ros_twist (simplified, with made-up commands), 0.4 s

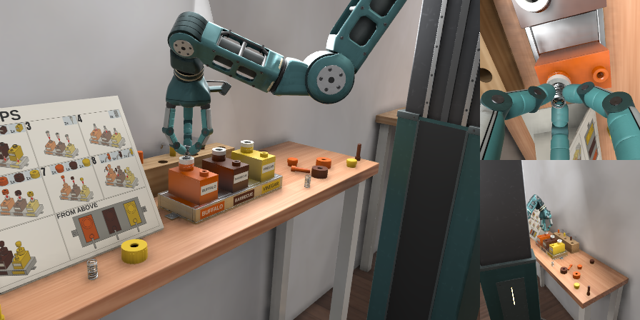R 397 -286 138, 0 -1 -100, 47 88 -1, 10, tips 0 -14 151, 11 6 152, -11 6 152. Base. Camera 826 513 397, -55 -78 -30, -82 57 4

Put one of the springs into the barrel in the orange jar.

twist: {linear: {x: 0.000, y: 0.000, z: -0.015}, angular: {x: 0.00, y: -0.02, z: 0.00}}
gripper: {position: 0.000}
thumb: {thumb_x: 0.000, thumb_y: 0.000, thumb_z: 0.000}
index: {index_x: 0.000, index_y: 0.000, index_z: 0.000}
middle: {middle_x: -0.003, middle_y: 0.000, middle_z: 0.000}
cmd_vel: {linear: {x: 0.000, y: 0.000}, angular: {z: 0.000}}
